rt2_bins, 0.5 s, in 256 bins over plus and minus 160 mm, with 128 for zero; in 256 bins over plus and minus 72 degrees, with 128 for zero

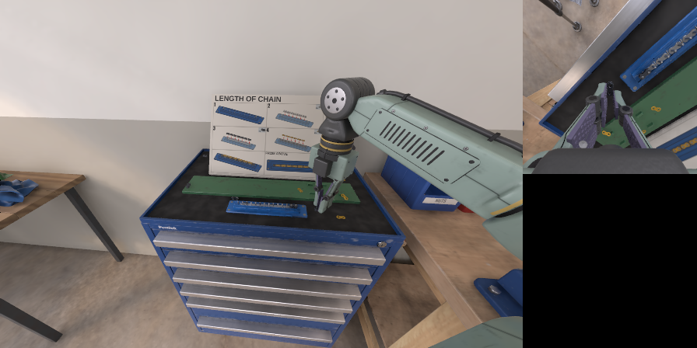R 589 -147 61, 0 0 -100, 75 66 0, 9. Base. Head 1 32. Camera 245 2 361, 84 2 -54, 2 -100 0

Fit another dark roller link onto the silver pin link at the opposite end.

0 144 216 129 128 129 84 255 128 128 128 128 128
